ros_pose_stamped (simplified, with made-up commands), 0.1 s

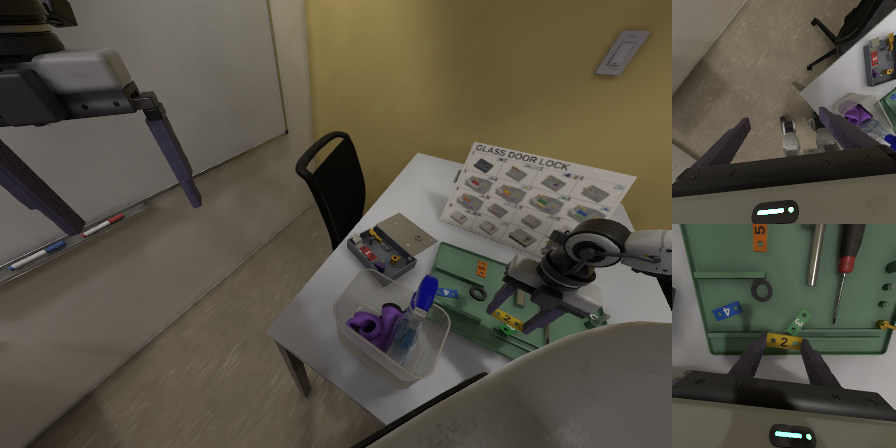R 206 -496 79, 0 0 -100, -88 -48 0, 63. L 465 121 407, 0 0 -100, 0 -100 0, 128. Base. Head -23 43. Camera 146 -33 596, 67 -29 -68, -39 -92 0
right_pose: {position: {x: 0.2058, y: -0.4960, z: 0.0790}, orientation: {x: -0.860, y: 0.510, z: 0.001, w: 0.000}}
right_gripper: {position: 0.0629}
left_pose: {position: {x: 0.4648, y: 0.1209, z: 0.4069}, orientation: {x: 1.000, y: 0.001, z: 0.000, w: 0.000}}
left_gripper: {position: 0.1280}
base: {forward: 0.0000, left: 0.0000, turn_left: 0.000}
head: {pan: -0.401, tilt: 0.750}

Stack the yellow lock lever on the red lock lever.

right_pose: {position: {x: 0.2608, y: -0.4673, z: 0.0806}, orientation: {x: -0.847, y: 0.532, z: 0.002, w: 0.005}}
right_gripper: {position: 0.0541}
left_pose: {position: {x: 0.4648, y: 0.1211, z: 0.4069}, orientation: {x: 1.000, y: 0.001, z: 0.000, w: 0.000}}
